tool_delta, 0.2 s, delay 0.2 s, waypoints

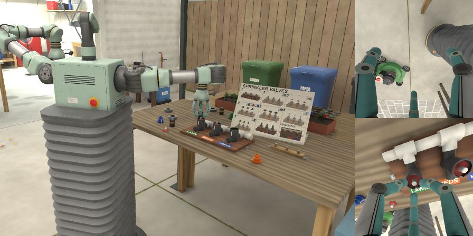R 146 532 1635, 0 100 0, -2 0 -100, 31, tips 0 -24 147, 19 11 147, -21 12 147. L -697 331 1749, 0 100 0, 97 0 -24, 142, tips 0 82 147, 71 -41 147, -71 -41 147. Base. Camera 644, 1 32 95, 100 -2 0

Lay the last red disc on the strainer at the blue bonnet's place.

R401497500500500501501t500501500i500500500m500500500 L500500500500500500500 B500500500
